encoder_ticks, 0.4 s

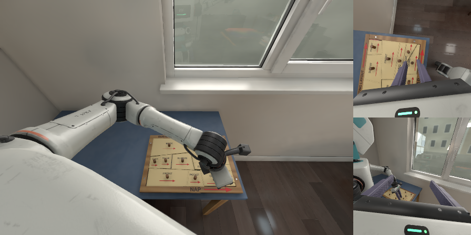R joints 88 134 -67 110 -3 80 -64, 254 -394 523, 58 80 -13, 80 -59 -8, 128. L joints 69 20 -92 116 -126 77 48, 371 -32 80, 21 -24 -95, -76 -65 0, 32. Torso joints 396. Base. Head 26 46. Camera 142 35 587, 62 31 -72, 44 -90 0
3047,3568,1283,3299,2013,2953,1320,128,2831,2280,999,3363,616,2927,2593,32,396,0,0,2048,2345,2571

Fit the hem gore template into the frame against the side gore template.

3048,3568,1281,3299,2012,2953,1319,128,2903,2345,1062,3521,714,3013,2652,32,397,0,0,2048,2343,2569
